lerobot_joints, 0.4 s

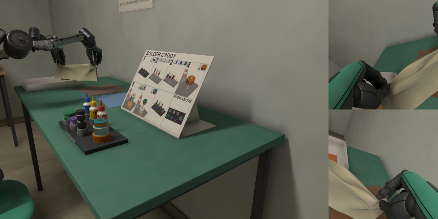R joints 53 13 -26 56 64 -62 -42, 659 -79 169, 12 24 -96, 62 74 26, 0, tips 11 45 121, 23 53 126, 5 59 128, -13 47 121, -27 49 109. L joints 34 5 -47 98 -24 -103 75, 523 48 169, 26 7 -96, -76 -60 -25, 0, tips 16 -52 119, 21 -57 126, 5 -54 124, -13 -51 121, -27 -52 109. Torso joints 348. Base. Camera 69 -1418 334, 62 72 -30, 76 -65 0
{"right_j1.pos": 53.4, "right_j2.pos": 12.7, "right_j3.pos": -25.7, "right_j4.pos": 55.7, "right_j5.pos": 63.6, "right_j6.pos": -61.8, "right_j7.pos": -42.0, "right_grip.pos": 0, "right_thumb_x.pos": 11.3, "right_thumb_y.pos": 45.1, "right_thumb_z.pos": 121.1, "right_index_x.pos": 23.3, "right_index_y.pos": 53.1, "right_index_z.pos": 126.1, "right_middle_x.pos": 5.3, "right_middle_y.pos": 58.9, "right_middle_z.pos": 127.6, "right_ring_x.pos": -12.5, "right_ring_y.pos": 47.0, "right_ring_z.pos": 121.4, "right_little_x.pos": -27.1, "right_little_y.pos": 49.1, "right_little_z.pos": 109.4, "left_j1.pos": 34.0, "left_j2.pos": 5.0, "left_j3.pos": -47.0, "left_j4.pos": 98.1, "left_j5.pos": -24.4, "left_j6.pos": -102.7, "left_j7.pos": 75.0, "left_grip.pos": 0, "left_thumb_x.pos": 15.9, "left_thumb_y.pos": -52.3, "left_thumb_z.pos": 119.1, "left_index_x.pos": 21.4, "left_index_y.pos": -56.7, "left_index_z.pos": 125.6, "left_middle_x.pos": 4.6, "left_middle_y.pos": -54.1, "left_middle_z.pos": 124.2, "left_ring_x.pos": -13.0, "left_ring_y.pos": -50.5, "left_ring_z.pos": 121.3, "left_little_x.pos": -27.4, "left_little_y.pos": -52.2, "left_little_z.pos": 109.4, "t1.pos": 348.2, "forward.pos": 0.0, "left.pos": 0.0, "turn_left.pos": 0.0}

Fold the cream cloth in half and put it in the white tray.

{"right_j1.pos": 57.0, "right_j2.pos": 10.6, "right_j3.pos": -25.4, "right_j4.pos": 48.6, "right_j5.pos": 65.9, "right_j6.pos": -62.3, "right_j7.pos": -47.9, "right_grip.pos": 0, "right_thumb_x.pos": 18.4, "right_thumb_y.pos": 69.4, "right_thumb_z.pos": 107.9, "right_index_x.pos": 19.4, "right_index_y.pos": 33.1, "right_index_z.pos": 116.8, "right_middle_x.pos": 5.1, "right_middle_y.pos": 42.3, "right_middle_z.pos": 119.6, "right_ring_x.pos": -12.5, "right_ring_y.pos": 47.0, "right_ring_z.pos": 121.4, "right_little_x.pos": -27.0, "right_little_y.pos": 49.1, "right_little_z.pos": 109.4, "left_j1.pos": 35.2, "left_j2.pos": 3.5, "left_j3.pos": -47.3, "left_j4.pos": 95.7, "left_j5.pos": -25.4, "left_j6.pos": -104.2, "left_j7.pos": 76.9, "left_grip.pos": 0, "left_thumb_x.pos": 19.3, "left_thumb_y.pos": -71.0, "left_thumb_z.pos": 108.0, "left_index_x.pos": 19.7, "left_index_y.pos": -37.7, "left_index_z.pos": 117.1, "left_middle_x.pos": 4.3, "left_middle_y.pos": -47.3, "left_middle_z.pos": 120.4, "left_ring_x.pos": -13.0, "left_ring_y.pos": -50.5, "left_ring_z.pos": 121.3, "left_little_x.pos": -27.3, "left_little_y.pos": -52.2, "left_little_z.pos": 109.4, "t1.pos": 347.9, "forward.pos": -0.1, "left.pos": 0.0, "turn_left.pos": 0.0}
